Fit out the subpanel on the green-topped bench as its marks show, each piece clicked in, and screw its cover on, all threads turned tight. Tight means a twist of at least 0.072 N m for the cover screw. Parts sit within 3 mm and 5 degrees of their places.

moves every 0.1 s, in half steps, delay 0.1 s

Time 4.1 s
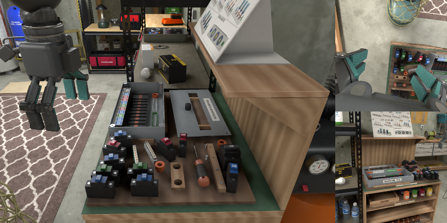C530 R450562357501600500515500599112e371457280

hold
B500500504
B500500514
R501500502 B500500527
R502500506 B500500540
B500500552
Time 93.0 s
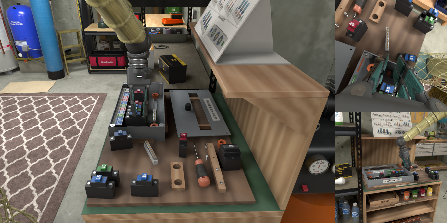C530 R479605430501594467402495483023e444480364

R541522411543474506500e499498354
R536542421536478504500e519534355
R526554446524486502500
R513556472513492500500
R504540492506496500500
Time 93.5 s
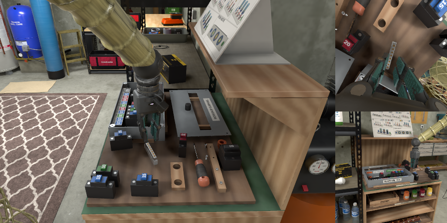C530 R488612411500600497407499463023e445482328

R497522503
R496510506
hold
hold
hold
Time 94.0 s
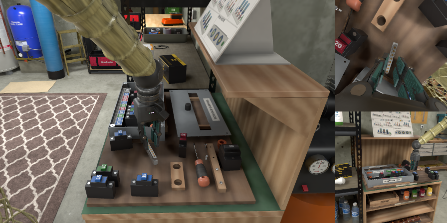C530 R488619410500600500408500462023e447485327

hold
R497498503
hold
hold
R501504502
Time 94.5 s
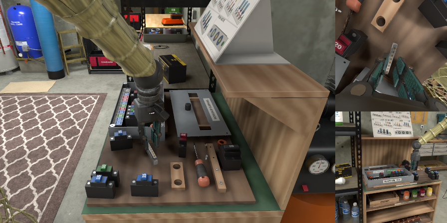C530 R488619410500600500408500462023e447485327

R499510504
R498518505
R498526505
R499526503
R499520503
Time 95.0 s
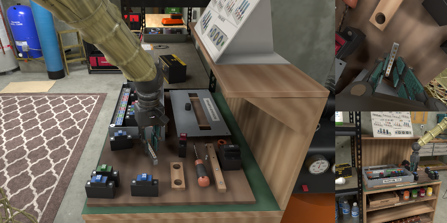C530 R488623411500600500408500462023e448487329

R498512501499500498500
R498506501
hold
hold
R500500500500500500477
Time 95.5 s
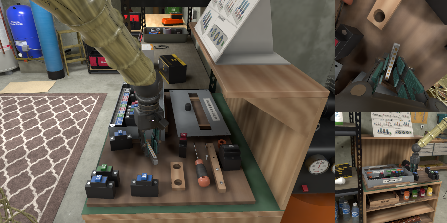C530 R488626411501600500408501462023e449488331

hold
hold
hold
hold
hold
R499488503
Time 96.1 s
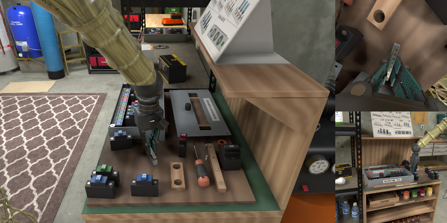C530 R488626411501600500408500462009e449488331

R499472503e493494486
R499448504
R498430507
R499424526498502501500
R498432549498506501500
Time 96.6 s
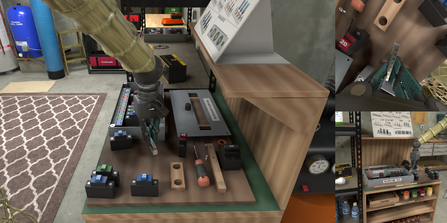C530 R488614412501600500407501462009e446484327

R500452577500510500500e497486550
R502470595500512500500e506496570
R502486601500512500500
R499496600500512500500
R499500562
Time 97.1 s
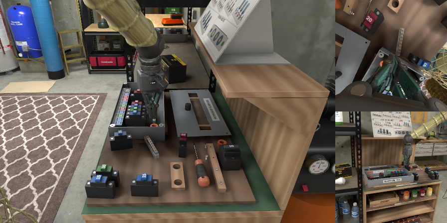C530 R489604434500600499404500471000e445480342

hold
hold
R499500485503498501500 B500500500
R499500473506494500524
R497500444513488500500
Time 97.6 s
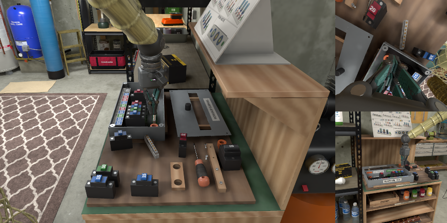C530 R488604438500600500404500472000e445481348

R496500418517484500500
R498514411517482500500
R499530426515484499500e505534390
R500544451511490500500e511538428
R497548473506494500500e512530468
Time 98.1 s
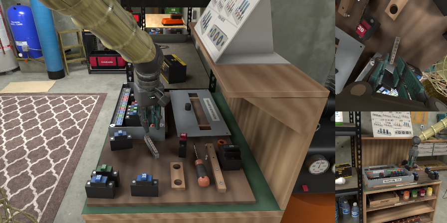C530 R488609418500599514409505459024e446485321

R499538490
R499522498
R498510501
hold
hold
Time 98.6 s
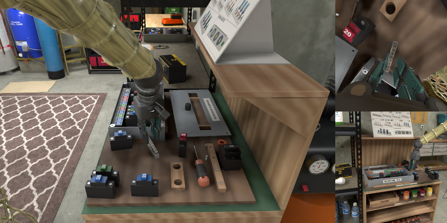C530 R488616416499599516410506458024e448490318

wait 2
R501504502
R503508503497498499500
R504520505
R502528506496500499500
R499528503497500499500
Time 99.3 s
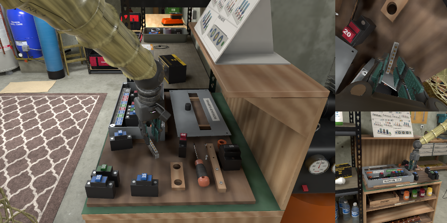C530 R489618416500599515410506457024e449490320

R498522501
R498514501
R498508501
hold
hold
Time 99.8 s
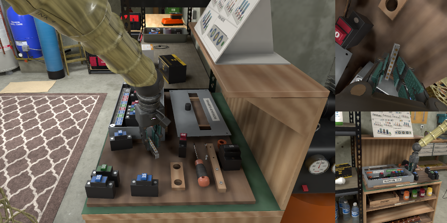C530 R489624416500599514410506457024e450491323

R500500500500500500476
R500500500
hold
hold
hold
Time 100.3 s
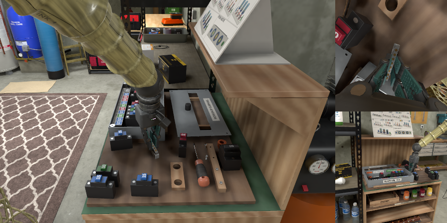C530 R489624416500599514410506457009e451492323

hold
R498494501
R498486501
R499472503
R499462503
R499450503e487486481
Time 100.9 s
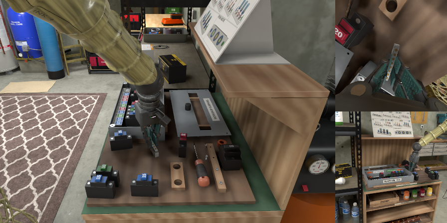C530 R489622416500599514410506457009e449490322

R499444503e484484480
R500446511498502501500e485480493
R499454522498504501500
R498466537498506501500
R499472551498506501500
